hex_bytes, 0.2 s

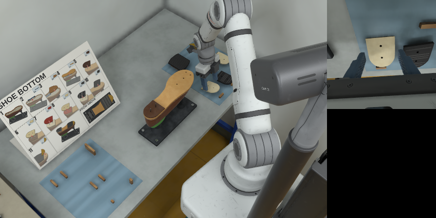R 208 1235 1055, 20 97 -16, 62 0 78, 64. Base. Camera 1272, 0 80 59, 100 -1 0

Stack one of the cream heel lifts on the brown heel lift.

8097FC83A8008008006AD800800800
